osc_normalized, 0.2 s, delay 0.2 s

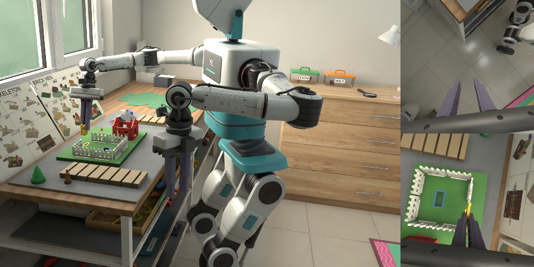R 606 -252 104, 11 23 -97, 90 -43 0, 5. L 380 460 160, 0 0 -100, -88 -47 1, 34. Base. Camera 598 1315 641, -29 -90 -34, -96 29 5

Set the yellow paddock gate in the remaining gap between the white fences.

[0.000, -0.001, -0.095, 0.000, 0.000, 0.000, 1.00, 0.000, 0.000, 0.000, 0.000, 0.000, 0.000, 0.46, 0.000, 0.000, 0.000]
